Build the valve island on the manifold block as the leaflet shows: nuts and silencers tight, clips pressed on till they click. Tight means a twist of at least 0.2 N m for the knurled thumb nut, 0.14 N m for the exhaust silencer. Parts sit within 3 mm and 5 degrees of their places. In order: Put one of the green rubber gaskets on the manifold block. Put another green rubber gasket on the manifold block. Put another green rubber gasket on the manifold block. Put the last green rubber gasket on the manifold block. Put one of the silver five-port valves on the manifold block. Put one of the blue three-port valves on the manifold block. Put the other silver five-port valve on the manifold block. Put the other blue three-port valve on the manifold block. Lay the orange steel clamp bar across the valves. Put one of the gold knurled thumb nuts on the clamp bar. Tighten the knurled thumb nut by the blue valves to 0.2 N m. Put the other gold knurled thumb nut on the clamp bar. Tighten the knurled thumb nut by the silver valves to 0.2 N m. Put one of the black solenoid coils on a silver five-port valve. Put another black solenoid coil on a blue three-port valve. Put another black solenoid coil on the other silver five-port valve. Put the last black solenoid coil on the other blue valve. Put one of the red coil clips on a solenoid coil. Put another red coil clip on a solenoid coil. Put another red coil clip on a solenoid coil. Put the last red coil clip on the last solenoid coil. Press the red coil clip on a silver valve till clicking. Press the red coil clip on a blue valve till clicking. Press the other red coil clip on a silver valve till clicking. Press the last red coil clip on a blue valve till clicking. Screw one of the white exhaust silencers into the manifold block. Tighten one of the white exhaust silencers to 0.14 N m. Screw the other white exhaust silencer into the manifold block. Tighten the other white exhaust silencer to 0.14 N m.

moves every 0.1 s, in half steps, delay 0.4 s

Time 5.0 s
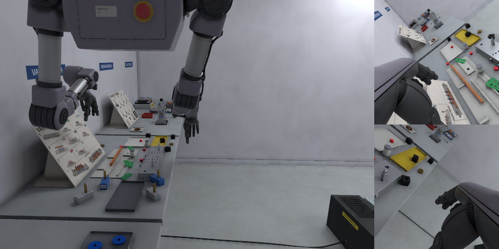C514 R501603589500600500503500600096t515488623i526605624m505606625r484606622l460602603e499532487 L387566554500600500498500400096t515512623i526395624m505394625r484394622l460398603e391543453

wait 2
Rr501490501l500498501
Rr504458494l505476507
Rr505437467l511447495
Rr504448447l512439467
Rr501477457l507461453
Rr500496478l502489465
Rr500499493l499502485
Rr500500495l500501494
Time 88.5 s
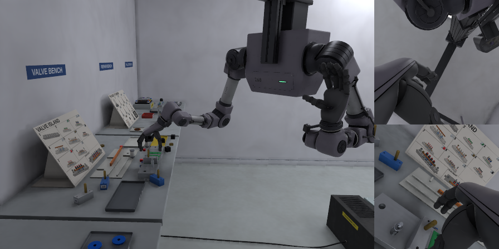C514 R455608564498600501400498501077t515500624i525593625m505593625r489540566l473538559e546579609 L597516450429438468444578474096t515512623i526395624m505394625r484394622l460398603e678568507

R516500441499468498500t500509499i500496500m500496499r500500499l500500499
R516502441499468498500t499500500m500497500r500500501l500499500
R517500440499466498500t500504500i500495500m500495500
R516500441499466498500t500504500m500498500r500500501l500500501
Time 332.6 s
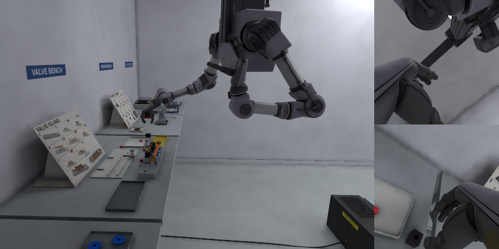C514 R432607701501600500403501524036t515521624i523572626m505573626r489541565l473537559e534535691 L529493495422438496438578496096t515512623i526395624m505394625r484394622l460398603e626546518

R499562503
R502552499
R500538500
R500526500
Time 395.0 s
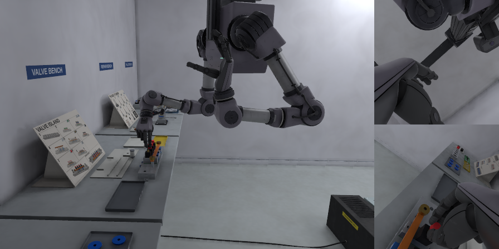C514 R453604565505600499498499400009t514535624i521556625m505560625r488543556l472540551e527562604 L511493460422438496438578496096t515512623i526395624m505394625r484394622l460398603e608546484

R502510499
R500506500501500502500
hold
Rt502509497i500498499
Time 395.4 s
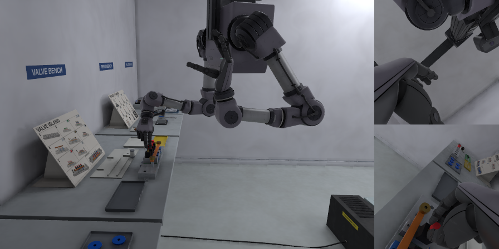C514 R453606565502600500498500400009t514534624i521556625m505560625r488543556l472540551e528562603 L511493460422438496438578496096t515512623i526395624m505394625r484394622l460398603e608546484

R498500501
hold
R500502500
R499504498501500502500
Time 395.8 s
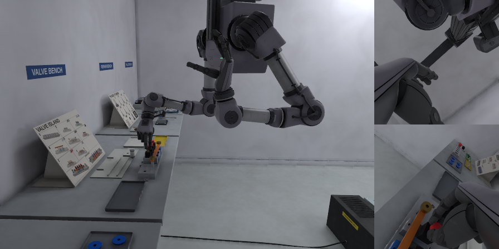C514 R453607565501600501498501400009t514535624i521556625m505560625r488543556l472540551e529562602 L511493460422438496438578496096t515512623i526395624m505394625r484394622l460398603e608546484

R499506498
R500508500
hold
hold
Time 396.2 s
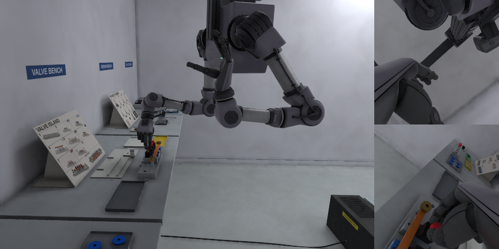C514 R453607565500600501498501400009t516535624i521557625m505561625r488543556l472540551e529562602 L511493460422438496438578496096t515512623i526395624m505394625r484394622l460398603e608546484

hold
R500506500
R500510500
hold
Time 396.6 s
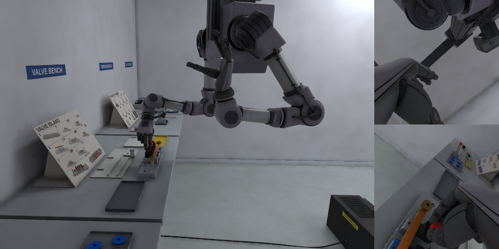C514 R453608565500600501498501400009t516535624i521557625m505561625r488543556l472540551e529562601 L511493460422438496438578496096t515512623i526395624m505394625r484394622l460398603e608546484

R500502500
hold
hold
Rt500506498m500495498
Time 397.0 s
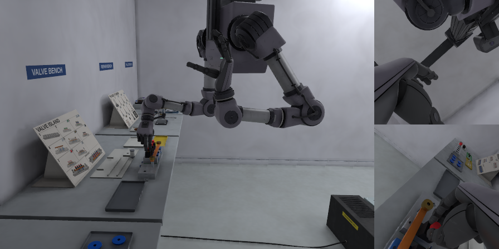C514 R453610565500600501498501400009t516535624i521557625m505561625r488543556l472540551e529562601 L511493460422438496438578496096t515512623i526395624m505394625r484394622l460398603e608546484

Rt500502500i500499500m500498500
Rt500499500i500501500m500501500
hold
Ri500501500m500501500
Rt500499500i500501500m500501500
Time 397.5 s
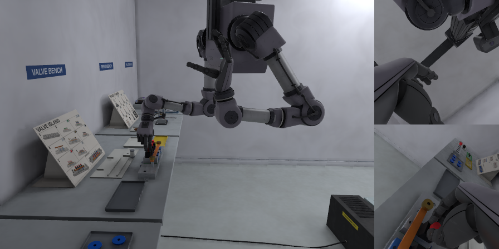C514 R453610565500600501498501400009t516535624i521557625m505561625r488543556l472540551e529562601 L511493460422438496438578496096t515512623i526395624m505394625r484394622l460398603e608546484

Rt500497500i500503500m500503500
Rt500494500i501509500m500507500r500499503l500499502
Rr500499505l501498505
Rt500496500m500502500r500499505l501498506
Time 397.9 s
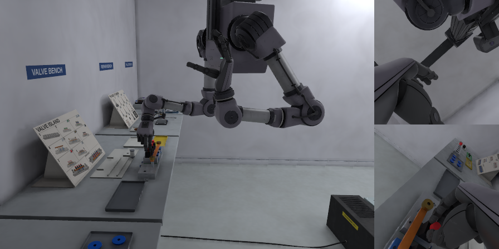C514 R453610565500600501498501400012t515534624i521558625m505563625r488543556l472540551e529562601 L511493460422438496438578496096t515512623i526395624m505394625r484394622l460398603e608546484

R500498500i500501500m500499500r500499505l500499505
R500482500m500498500r500499505l500500504
R500468500r500499504
R500476500
